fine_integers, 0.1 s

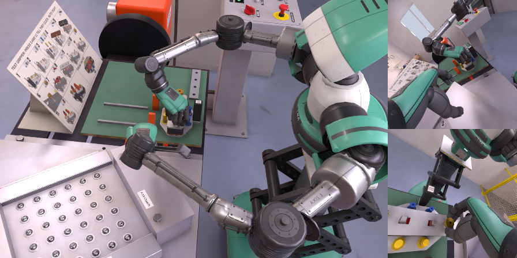R 494 -95 91, 1 0 -100, -91 42 -1, 21, tips 15 25 124, 24 62 126, 6 60 126, -10 40 66, -21 39 60. L 560 117 178, 1 -21 -98, -4 98 -21, 67, tips 15 -6 125, 24 -88 126, 6 -88 125, -10 -40 66, -21 -39 59. Base. Camera 480 752 951, -4 -68 -73, -100 -2 7
49435,-9487,9077,-16879,26430,-100,2054,1457,2545,12431,2417,6151,12595,590,6047,12563,-963,4007,6585,-2100,3878,5994,56009,11696,17820,-695,31155,-3309,6720,1520,-569,12462,2388,-8817,12557,587,-8761,12526,-964,-4028,6566,-2127,-3875,5948,0,0,0

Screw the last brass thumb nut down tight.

49489,-9526,9103,-11826,29065,-111,1655,1489,2694,12378,2391,6148,12512,590,5440,12566,-967,4014,6582,-2076,3870,5999,56044,11656,17828,-695,31154,-3305,6764,1531,-576,12462,2385,-8837,12556,587,-8780,12528,-970,-4037,6541,-2094,-3868,5891,8,5,2
